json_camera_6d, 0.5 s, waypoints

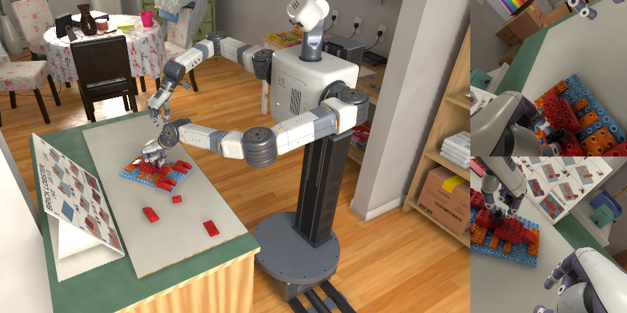R -312 -145 1511, 0 81 58, -72 41 -56, 13, tips 15 27 124, 15 67 125, 6 44 74, -10 40 66, -21 39 59. L -300 27 1378, -6 80 60, 90 30 -30, 2, tips 15 -36 124, 15 -61 125, 7 -45 63, -10 -43 56, -22 -41 51. Base. Camera 888, -1 -81 -58
{"right": {"position": [-0.312, -0.145, 1.511], "rotation": [0.692, 0.418, -0.588, -0.721, 0.405, -0.562], "gripper": 0.013, "thumb": [0.015, 0.027, 0.124], "index": [0.015, 0.067, 0.125], "middle": [0.006, 0.044, 0.074], "ring": [-0.010, 0.040, 0.066], "little": [-0.021, 0.039, 0.059]}, "left": {"position": [-0.300, 0.027, 1.378], "rotation": [0.422, -0.523, 0.740, 0.904, 0.300, -0.303], "gripper": 0.002, "thumb": [0.015, -0.036, 0.124], "index": [0.015, -0.061, 0.125], "middle": [0.007, -0.045, 0.063], "ring": [-0.010, -0.043, 0.056], "little": [-0.022, -0.041, 0.051]}, "base": [0.000, 0.000, 0.000]}

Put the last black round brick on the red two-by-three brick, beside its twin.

{"right": {"position": [-0.312, -0.145, 1.511], "rotation": [0.686, 0.420, -0.593, -0.727, 0.402, -0.557], "gripper": 0.015, "thumb": [0.015, 0.027, 0.124], "index": [0.015, 0.067, 0.125], "middle": [0.006, 0.044, 0.074], "ring": [-0.010, 0.040, 0.066], "little": [-0.021, 0.040, 0.059]}, "left": {"position": [-0.300, 0.033, 1.382], "rotation": [0.422, -0.527, 0.737, 0.905, 0.296, -0.306], "gripper": 0.000, "thumb": [0.016, -0.049, 0.119], "index": [0.018, -0.048, 0.120], "middle": [0.007, -0.045, 0.063], "ring": [-0.011, -0.043, 0.056], "little": [-0.021, -0.041, 0.052]}, "base": [0.000, 0.000, 0.000]}
